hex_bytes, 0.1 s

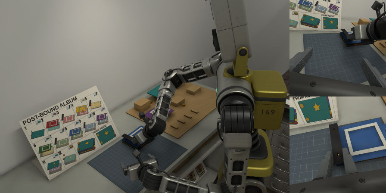R -115 914 1121, -53 71 47, 66 0 75, 23. L -105 847 900, -33 37 87, 94 0 35, 110. Base. Camera 973, -4 51 86, 100 8 0

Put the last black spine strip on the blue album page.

7E47FF81A800800800E90800800800800800800000800800800
